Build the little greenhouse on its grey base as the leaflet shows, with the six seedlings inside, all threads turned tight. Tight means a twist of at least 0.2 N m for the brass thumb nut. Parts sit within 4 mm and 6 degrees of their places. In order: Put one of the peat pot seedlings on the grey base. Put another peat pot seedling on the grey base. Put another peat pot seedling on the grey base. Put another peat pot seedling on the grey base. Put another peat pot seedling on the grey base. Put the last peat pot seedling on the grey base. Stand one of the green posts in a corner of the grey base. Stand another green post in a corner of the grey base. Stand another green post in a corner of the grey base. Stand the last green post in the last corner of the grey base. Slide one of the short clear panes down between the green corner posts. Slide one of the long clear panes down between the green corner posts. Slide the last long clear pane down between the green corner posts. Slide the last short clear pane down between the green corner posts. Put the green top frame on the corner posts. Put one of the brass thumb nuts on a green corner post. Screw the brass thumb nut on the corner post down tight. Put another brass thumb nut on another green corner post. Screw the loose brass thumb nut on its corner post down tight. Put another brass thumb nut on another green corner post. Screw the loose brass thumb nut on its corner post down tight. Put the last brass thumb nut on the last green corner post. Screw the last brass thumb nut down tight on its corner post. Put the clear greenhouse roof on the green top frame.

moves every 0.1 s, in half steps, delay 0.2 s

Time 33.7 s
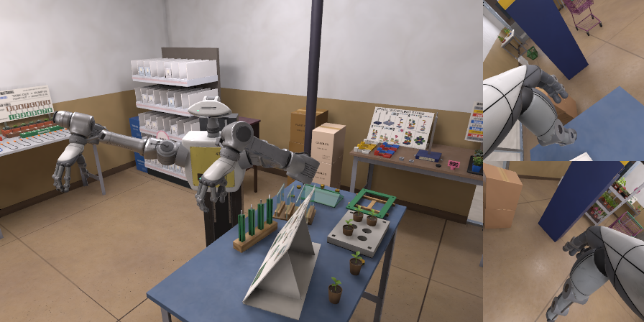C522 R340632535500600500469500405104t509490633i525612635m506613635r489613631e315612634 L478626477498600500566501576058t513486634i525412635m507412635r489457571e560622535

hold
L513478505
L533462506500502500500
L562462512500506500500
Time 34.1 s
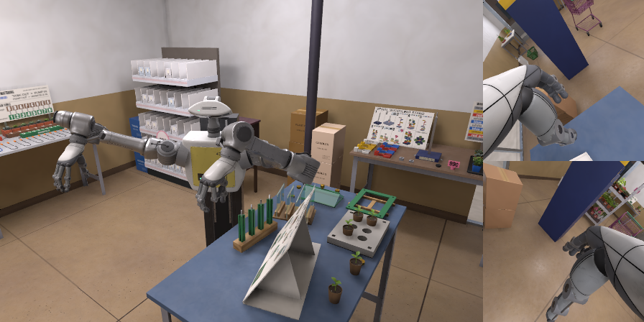C522 R340633535500600500469500405104t509490633i525612635m506613635r489613631e315612635 L478625477498600501566501575058t513486634i525412635m507412635r489457571e560621536

L588474517500508500500
L612490518500508500500
L627504521500510500500
L631512521500510500500
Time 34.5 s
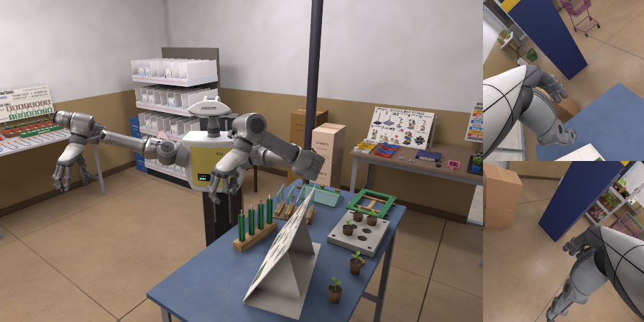C522 R340633535501600500470500405104t509490633i525612635m506613635r489613631e315612634 L497619480498600500569501572058t513486634i525412635m507412635r489457571e571620542

L631520521501510498500
L629524520501510498500
L628528522503510499500
L628530522503510499500e562510566
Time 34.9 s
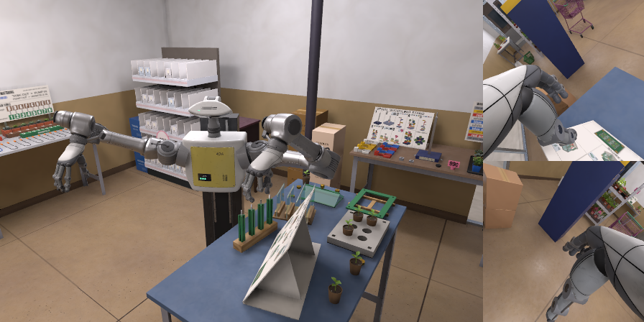C522 R340632535501600500470500405104t509490633i525612635m506613635r489613631e315612635 L524623484499600499575501567058t513486634i525412635m507412635r489457571e589625554

L629532520501510498500
L627534521501510498500
L624538522501510498500
L622542521501510498500
